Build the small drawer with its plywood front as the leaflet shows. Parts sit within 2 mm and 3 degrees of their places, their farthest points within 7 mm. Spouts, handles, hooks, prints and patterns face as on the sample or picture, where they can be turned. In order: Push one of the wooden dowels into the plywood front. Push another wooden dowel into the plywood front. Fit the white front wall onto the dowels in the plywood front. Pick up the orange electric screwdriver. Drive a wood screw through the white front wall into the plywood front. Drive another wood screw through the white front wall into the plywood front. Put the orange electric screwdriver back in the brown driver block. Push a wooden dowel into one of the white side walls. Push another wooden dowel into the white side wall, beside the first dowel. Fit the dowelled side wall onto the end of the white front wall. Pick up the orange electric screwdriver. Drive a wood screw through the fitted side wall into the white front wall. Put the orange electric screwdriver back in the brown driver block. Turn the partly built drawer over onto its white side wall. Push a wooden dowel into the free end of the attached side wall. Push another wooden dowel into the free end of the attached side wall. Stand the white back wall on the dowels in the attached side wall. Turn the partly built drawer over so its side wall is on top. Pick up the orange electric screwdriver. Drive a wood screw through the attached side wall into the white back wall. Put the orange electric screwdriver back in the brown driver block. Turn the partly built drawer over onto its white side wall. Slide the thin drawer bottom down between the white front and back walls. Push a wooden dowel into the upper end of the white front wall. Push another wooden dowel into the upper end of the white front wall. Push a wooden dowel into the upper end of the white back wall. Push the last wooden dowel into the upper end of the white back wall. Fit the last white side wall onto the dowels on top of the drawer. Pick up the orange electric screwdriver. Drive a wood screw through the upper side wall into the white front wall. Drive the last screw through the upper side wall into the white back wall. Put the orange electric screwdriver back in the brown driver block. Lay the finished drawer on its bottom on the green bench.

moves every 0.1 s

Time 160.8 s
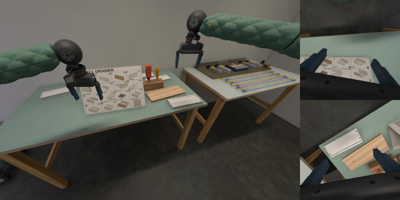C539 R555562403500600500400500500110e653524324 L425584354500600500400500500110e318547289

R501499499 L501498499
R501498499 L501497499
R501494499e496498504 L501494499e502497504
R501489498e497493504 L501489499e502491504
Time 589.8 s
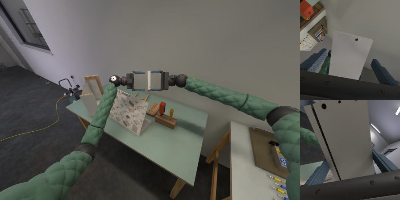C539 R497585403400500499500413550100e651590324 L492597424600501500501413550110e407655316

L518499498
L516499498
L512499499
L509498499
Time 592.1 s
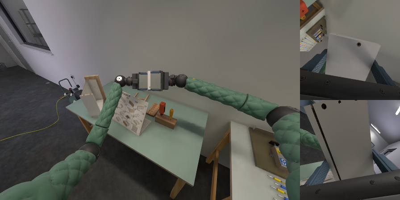C539 R497585403400499499500413550100e651590324 L501598424600501500501414550100e412656317

hold
R499498499
hold
R502499499
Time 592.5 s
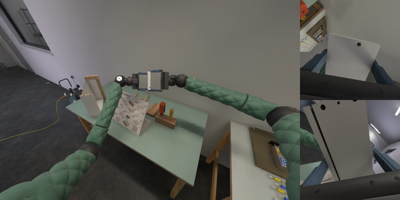C539 R497585403400499499500413550110e651590324 L501598424600502500501413550100e412656317

R509499498
R518498498
R526498499 L499497498
R526498499e509499491
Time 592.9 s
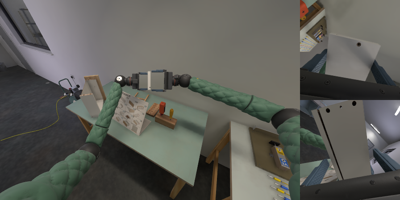C539 R504585403400499499500413549110e655591320 L501598424600502500501413550100e412656317

R521499499
R511498499
R504499499
hold
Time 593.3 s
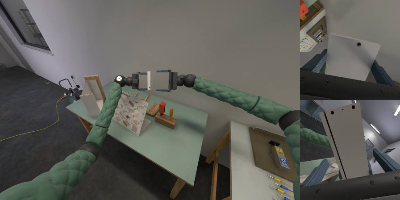C539 R511585403400499499500413549110e658590317 L501598424600502500501413550100e411656317

hold
hold
B501501500
B503505502
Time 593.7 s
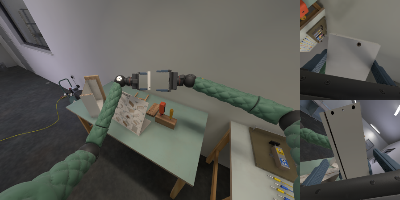C539 R511585403400499499500413549110e658590317 L501598424600502500501413550100e411656317

B506511504
B509518505
B512524507
B514529509
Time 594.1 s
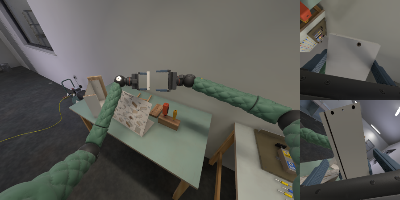C539 R509585404400499499500413549110e656590318 L500598424600502500501413550100e410656317

B517534511
B520540513
B522544514
B525549516
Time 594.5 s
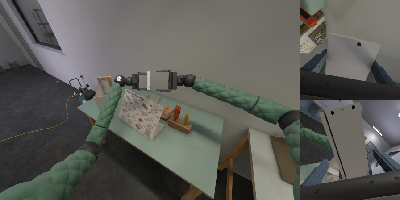C539 R510585403400499499500413549110e657590317 L500598424600502500501413550100e410656317

B526552517
R497499499 B527554518
B528556518
B529558519
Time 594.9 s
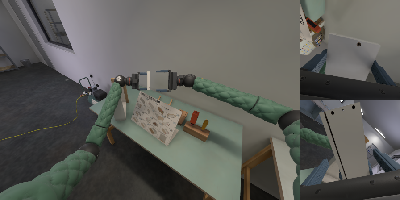C539 R510585403400499499500413550110e658590317 L501598424600502500501413550100e411656317

B530560519
B529558519
B529559519
B528558519
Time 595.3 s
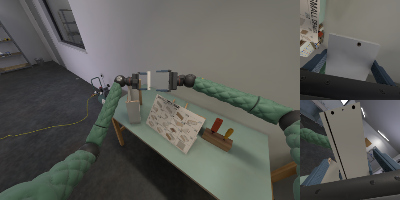C539 R511585403400499499500413549110e654590319 L501598424600502500501413550100e407656318

B527554517
B526552517
B525550516
B523544514
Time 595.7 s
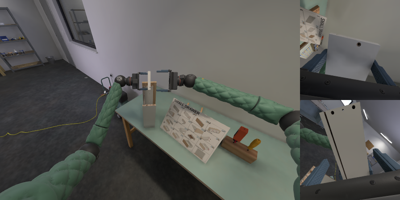C539 R511585403400499499500413549110e659590316 L501598424600502500501413550100e412656317

B521540513
B518536512
B515531510
B513525508
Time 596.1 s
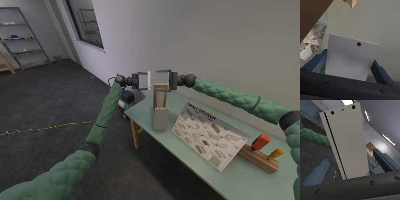C539 R511585403400499499500413550110e659590316 L501598423600502500501413550100e412656316

B509519506
B506513504
B503506502
hold
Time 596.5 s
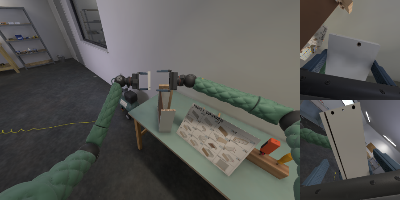C539 R511585403400500499500413549110e660590316 L501598423600501500501413550100e413656316

hold
hold
hold
hold
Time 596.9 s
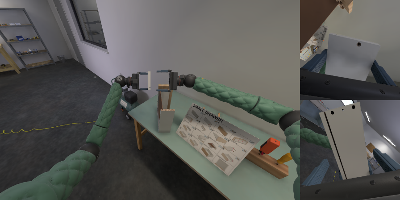C539 R511585403400499499500413549110e658590317 L501598424600502500501413550100e411656317

hold
hold
hold
L500498498500500500500
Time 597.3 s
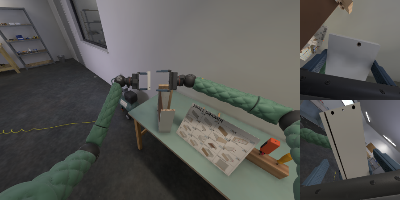C539 R511585403400499499500413549110e658590317 L501598424600502500501413550100e412656317

R505499495501500497500 L501500499501500503500
R511501492502500494500 L503502499502500506500
R520502488503500490500 L507503500504500510500
R528504484504500487500 L510505500505500514500
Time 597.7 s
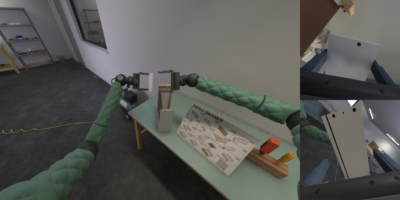C539 R516586400400507499493412547110e663584313 L503599424599510501509412546100e410653319

R534504480506499484500 L512506500505500516500
R537505479506498483500e521468480 L513508500505500517500
R538505479506498482500e518469481 L513507501506501518500
R539506480506498482500e517470480 L512507501506501518500
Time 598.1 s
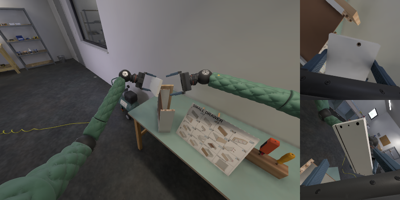C539 R529589394404527499475412541110e673571303 L508603425595531502528413540100e405645326

R538506480505498482500 L511507501505501518500
R538505479505497482500 L512507501505502518500
R539505479505497482500 L511506501505503518500
R539504479505497482500 L511506500504503517500
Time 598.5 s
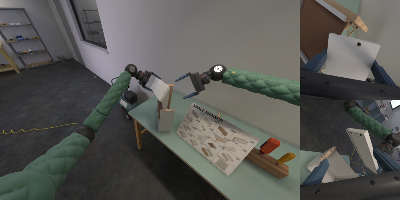C539 R545591386414551500452419533110e680561291 L514606426583555504552420531100e404635334

R539504479504496482500 L511506501504503518500
R539504479504496482500e509489483 L511506501504503518500
R540504479504496482500e507490483 L510506501504504518500
R540504479504495482500e506491484 L510505500504504518500
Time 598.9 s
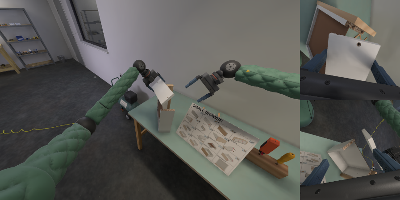C539 R565594376432573500429434524110e685556280 L519611427563577505575437521100e406625342

R540505479503495482500e507494483 L510505500503504518500
R540503479503495482500 L511505500502504518500
R539503479503495483500 L510504500502505517500
R539503480503495483500 L509504501502505517500
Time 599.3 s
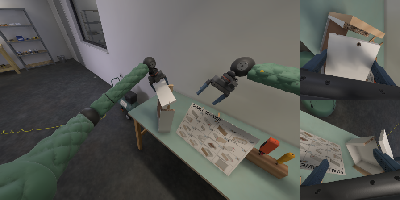C539 R582597368452588500413453516110e689554270 L524614428541591506590458513100e412614349

R539502480502495482500 L510504501502505518500
R541502479502494482500 L510504501501505518500
R541502479502494482500 L510503500501505518500
R539502480501495483500 L508503500500505517500
